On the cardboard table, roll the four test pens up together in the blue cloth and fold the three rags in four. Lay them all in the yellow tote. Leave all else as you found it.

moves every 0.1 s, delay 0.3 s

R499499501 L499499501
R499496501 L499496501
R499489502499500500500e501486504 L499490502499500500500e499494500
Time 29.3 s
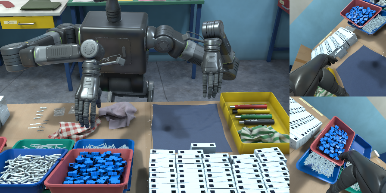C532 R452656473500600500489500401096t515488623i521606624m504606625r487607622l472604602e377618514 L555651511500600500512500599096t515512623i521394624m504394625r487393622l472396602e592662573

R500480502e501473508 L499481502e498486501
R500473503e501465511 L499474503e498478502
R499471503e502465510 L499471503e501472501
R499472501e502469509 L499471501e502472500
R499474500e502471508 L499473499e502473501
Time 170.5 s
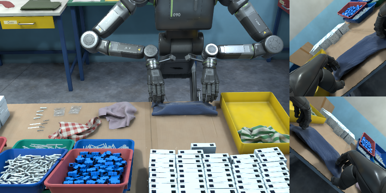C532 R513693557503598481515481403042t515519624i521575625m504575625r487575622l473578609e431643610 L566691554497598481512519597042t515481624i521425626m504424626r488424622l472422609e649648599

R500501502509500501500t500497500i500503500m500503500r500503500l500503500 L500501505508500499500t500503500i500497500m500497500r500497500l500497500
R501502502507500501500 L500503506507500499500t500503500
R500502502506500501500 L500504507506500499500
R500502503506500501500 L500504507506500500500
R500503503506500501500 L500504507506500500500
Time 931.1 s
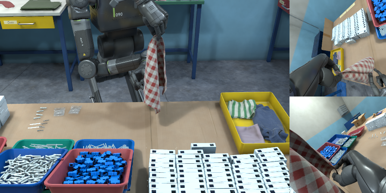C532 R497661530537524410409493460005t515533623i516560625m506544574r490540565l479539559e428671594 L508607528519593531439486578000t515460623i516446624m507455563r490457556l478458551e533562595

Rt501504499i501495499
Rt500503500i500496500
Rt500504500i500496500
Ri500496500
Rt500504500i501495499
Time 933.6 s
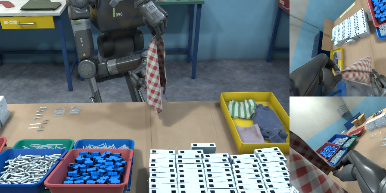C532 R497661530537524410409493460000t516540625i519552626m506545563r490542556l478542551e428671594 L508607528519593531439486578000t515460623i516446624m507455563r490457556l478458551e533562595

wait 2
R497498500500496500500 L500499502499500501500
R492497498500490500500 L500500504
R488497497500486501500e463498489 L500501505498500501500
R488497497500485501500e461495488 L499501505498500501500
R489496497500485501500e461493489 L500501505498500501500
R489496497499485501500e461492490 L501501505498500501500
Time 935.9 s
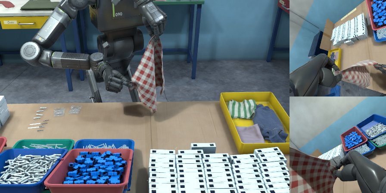C532 R480656525592528472475487404000t515541625i519553626m506545563r490543556l478542551e367641577 L506611536512597521438491578000t515460623i516446624m507455563r490457556l478458551e545560598

R492495496500486502500 L498501507498499502500
R493495495499486502500 L497501508498499502500
R494494495498486503500 L496501509497498502500
R494493494497487505500 L495502510497498501500
R495493494496488506500 L494502510498498501500
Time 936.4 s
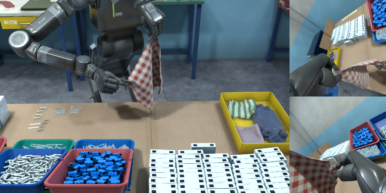C532 R476654523595530496500486401000t515541625i519553626m506545563r490543556l478542551e359629576 L505612539509598517437492577000t515460623i516446624m507455563r490457556l478458551e547560599

R496492494496488507500 L494501510498498501500
R497491494496488507500 L494501511497498502500
R497491494496488507500 L494501511497498502500
R497492494495488507500 L494501511497498502500
R497492494495488507500 L493502511498498501500
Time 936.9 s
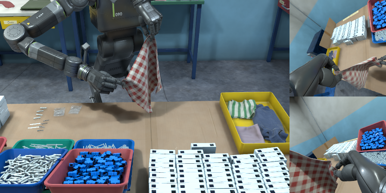C532 R472651520590540515524482405000t515542625i519553626m506545563r490543556l478542551e357621573 L501613544506599513435494575000t515460623i516446624m507455563r490457556l478458551e548560600

R497491494495488508500 L493502511498498501500
R498491495495488508500 L493502511498498502500e497496501
R499491495495489508500 L493502510497498502500e497496501
R501491495494490508500 L493502510497498501500
R503489495492492508500 L493502510497498501500
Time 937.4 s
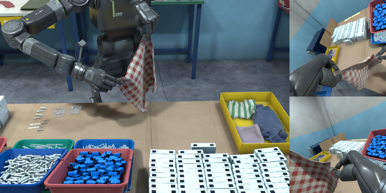C532 R470648517579553529546479414000t514542625i519553626m506545563r490543556l478542551e359615569 L498615548503600509432496573000t515460623i516446624m507455563r490457556l478458551e549560600

R504489496491492509500 L493503510498498501500
R504489497491492509500 L493503509498498502500
R504489497491493509500 L492504509498498502500
R504489496491493509500 L492503509497498501500
R505489496491493509500 L492503509497498501500
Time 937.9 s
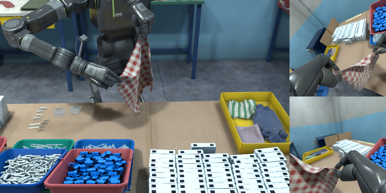C532 R471644515565568533562477425000t513543624i519553626m506545563r490543556l478542551e362612564 L494616553501600504429497571000t515460623i516446624m507455563r490457556l478458551e548559600

R505489497491492509500 L492503509497497501500e492493500
R505489497491492509500 L492503509498497501500e492493500
R505489497491492509500 L493503509498498501500e493496499
R505490498492492509500 L494504508498498501500
R507490499492492509500 L494505507498498501500
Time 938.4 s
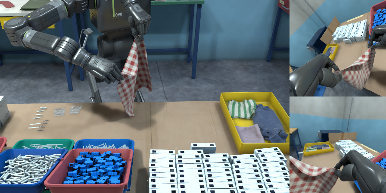C532 R472640512549583529575477438000t513543624i519553626m506545563r490543556l478542551e368609558 L489619556499600500426499568000t515460623i516446624m507455563r490457556l478458551e545558600

R508490500492492509500 L494506506
R508490500492491508500 L494507506499499501500
R508490500492491508500 L494507506
R508491501492491509500 L494507506499499501500
R509490501492491509500 L494508505
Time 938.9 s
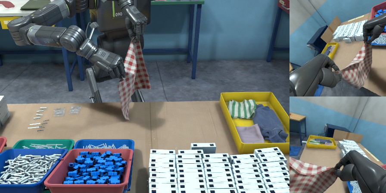C532 R475636510529593522588483455000t513543624i519553626m506545563r490543556l478542551e375607553 L485622559497600497424500565000t515460623i516446624m507455563r490457556l478458551e542559598

R509490501492491508500 L495508505499498501500
R509491501492491508500e515489491 L495507505
R508491501492491509500 L495507506
R508490501492491509500 L494508506500499500500
R508490501492491508500 L494507505499498500500
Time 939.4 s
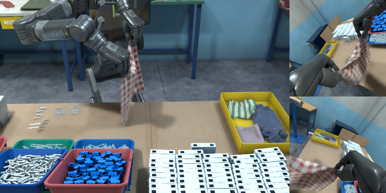C532 R478632509514598513595491470000t512544624i519553626m506545563r490543556l478542551e383603548 L483626561496600495423500564000t515460623i516446624m507455563r490457556l478458551e540561597

R506494501495494506500 L496505504
hold
hold
hold
hold
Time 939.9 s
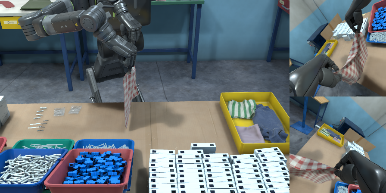C532 R480629509501600504598500482000t512544624i519553626m506545563r490543556l478542551e389599544 L480630563496600495422500562000t515460623i516446624m507455563r490457556l478458551e537563595

hold
hold
hold
hold
hold
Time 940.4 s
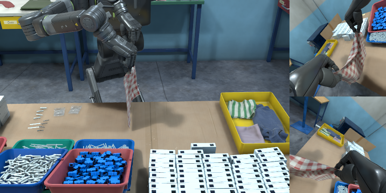C532 R480629509501600504598500481000t512544624i519553626m506545563r490543556l478542551e389599544 L480630563496600495422500562000t515460623i516446624m507455563r490457556l478458551e537563595

hold
hold
hold
hold
hold
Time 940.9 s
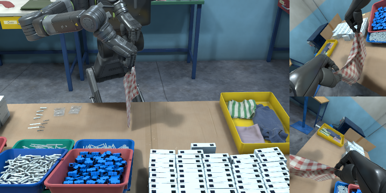C532 R480629509501600504598500481000t512544624i519553626m506545563r490543556l478542551e389599544 L480630563496600495422500562000t515460623i516446624m507455563r490457556l478458551e537563595

hold
hold
hold
hold
hold
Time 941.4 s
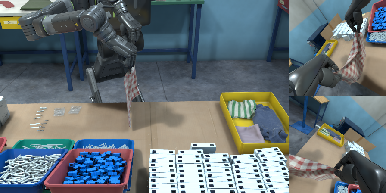C532 R480629509501600504598500481000t512544624i519553626m506545563r490543556l478542551e389599544 L480630563496600495422500562000t515460623i516446624m507455563r490457556l478458551e537563595

hold
hold
hold
hold
hold
hold
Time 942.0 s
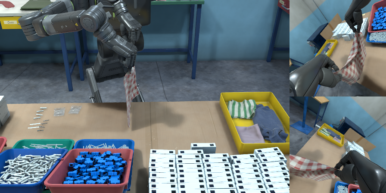C532 R480629509501600504598500481000t512544624i519553626m506545563r490543556l478542551e389599544 L480630563496600495422500562000t515460623i516446624m507455563r490457556l478458551e537563595

R503502500499500500500 L501502504
R506505499 L502506507500500501500e504509497
R508508498 L504510508e507514496
R509509498500500501500 L506511507500500501500e508516496
R510512500500500502500 L509512505501499501500
R512513501500500503500 L511513503501498502500
R514515502500500503500 L513515502502498503500e516517500
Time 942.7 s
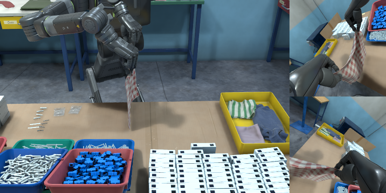C532 R483633508501600504598500482000t512544624i519553626m506545563r490543556l478542551e392600544 L481633565495600495422499562000t515460623i516446624m507455563r490457556l478458551e539567594

R516516502500500503500 L515516502502498503500e518521500
R518517502500500503500 L518517502502498503500e519516503
R519516502500500503500 L520517501502498502500e520510505
R520518503500500504500 L520518502502498502500
R522514502500500503500 L521516502501498502500
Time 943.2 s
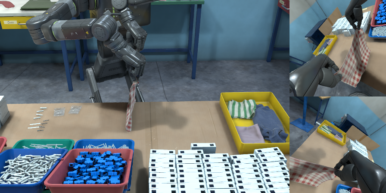C532 R489640507496600504598505482000t512544624i519553626m506545563r490543556l478542551e399602542 L487641566491600498420494560000t515460623i516446624m507455563r490457556l478458551e547575594

R522520503500500503500 L522519503501498503500
R522518502500500502500 L523518502501498502500
R523516502500500502500 L523517501501498502500
R523516502500500502500 L523517501501499502500
R524517502500500502500 L523517502501499502500
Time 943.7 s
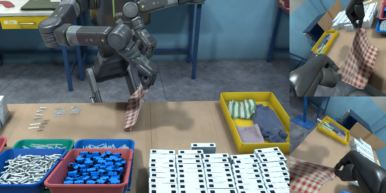C532 R499650508490599505598510482000t512544624i519553626m506545563r490543556l478542551e411605540 L498650566487599500418489557000t515460623i516446624m507455563r490457556l478458551e558581598

R523517502500500502500 L523517503501499501500
R523516503500500502500 L523516502501499501500
R523515503 L524516502501500501500e519514514
R524515502499500501500 L524515501
R524516502499500502500 L524516502500500501500
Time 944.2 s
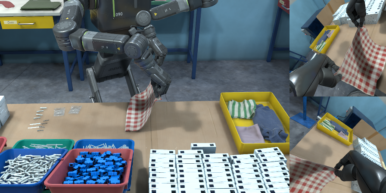C532 R511659508487599506597514482000t512544624i519553626m506545563r490543556l478542551e425609541 L509660566484599502418485555000t515460623i516446624m507455563r490457556l478458551e568587604

R523515502 L523515501500500502500
R522514502500500501500 L522515502
R521513502 L521514502
R521512502 L520513501
R520512501 L520512501
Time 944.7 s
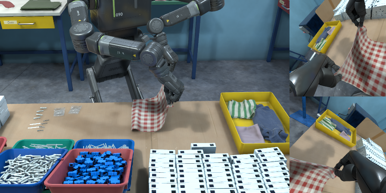C532 R523667508484599506597517482000t512544624i519553626m506545563r490543556l478542551e440612544 L522668566481598503418482555000t515460623i516446624m507455563r490457556l478458551e578592612

R520511501 L520512501
R520511502 L520511502e508502511
R518511502 L518511502
R511507502 L511506501
R503502501
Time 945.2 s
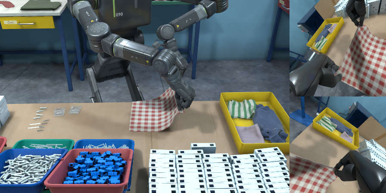C532 R536675509484598506597517482000t512544624i519553626m506545563r490543556l478542551e456613551 L534676567481598504418482555000t515460623i516446624m507455563r490457556l478458551e583595618

hold
hold
hold
hold
hold
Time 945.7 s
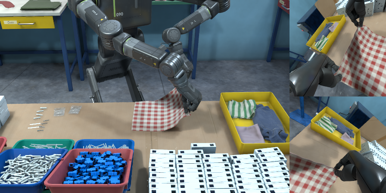C532 R539677509484598506597517482000t512544624i519553626m506545563r490543556l478542551e462613555 L537678567481598503418482555000t515460623i516446624m507455563r490457556l478458551e585596620

R498498501 L499499500
R497498501
L498499500
hold
hold
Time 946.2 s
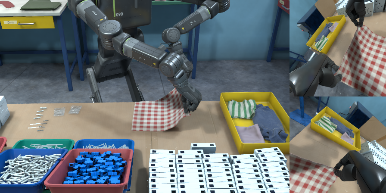C532 R538677509484598506597517482000t512544624i519553626m506545563r490543556l478542551e461613554 L537678567481598503418482555000t515460623i516446624m507455563r490457556l478458551e585596620

hold
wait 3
R490496500500500497500 L492495502499501497500
R481493500500500494500e456505477 L485492503498503495500
R473492500500501493500 L480491502497503493500
R474492501499500493500 L479492502496503493500
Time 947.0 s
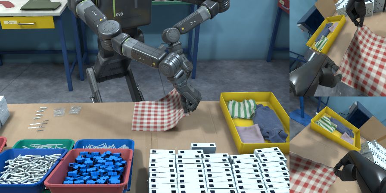C532 R538677509485599506597516482000t512544624i519553626m506545563r490543556l478542551e458614553 L536678567482598503418484555000t515460623i516446624m507455563r490457556l478458551e584596619

R476493502499500492500 L480493502495503494500
R477495502499500492500 L480495503495503494500
R476497501499500492500 L480497503496503494500
R476498501499500490500 L479498503496503494500e478502480
R475500502499500489500 L479500502495503494500
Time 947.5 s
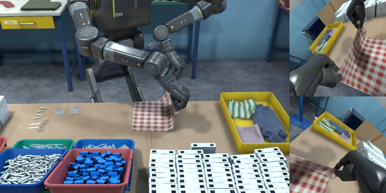C532 R526674509498600504598503482000t512544624i519553626m506545563r490543556l478542551e433617544 L526674568493600496420497560000t515460623i516446624m507455563r490457556l478458551e577596611

R475502502498500488500 L479502502494504494500
R476504502498500488500 L480504503495504494500
R477505502498500487500 L481505503495504493500
R478508502498500487500 L481507503495505494500
R479510502498500488500 L482509503494505494500
